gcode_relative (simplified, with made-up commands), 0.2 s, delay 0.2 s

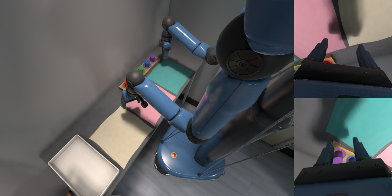R 479 -246 94, 1 0 -100, -65 76 -1, 52. L 417 209 99, 20 2 -98, 44 89 11, 78. Base. Camera 107 490 748, 33 -46 -83, -82 -58 -1

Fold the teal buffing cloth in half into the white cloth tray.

T1 G91 G1 X-12.9 Y-4.0 Z-0.9 A0.0 B-0.1 C6.3 S52.3
T2 G91 G1 X-3.6 Y-34.4 Z-3.0 A0.5 B1.3 C-7.1 S70.0
